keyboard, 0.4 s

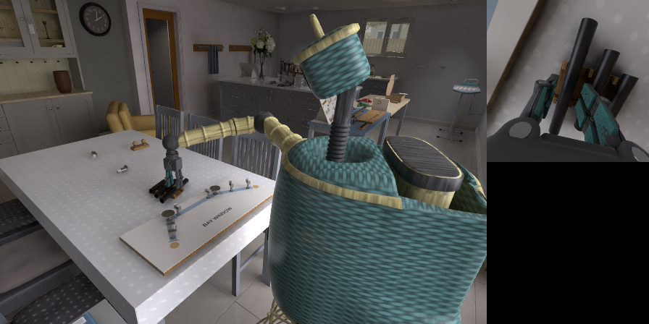R -351 681 1239, -1 100 0, -94 -1 33, 44. Base. Camera 1483, 1 40 91, 100 -2 0

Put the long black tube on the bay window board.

> f27
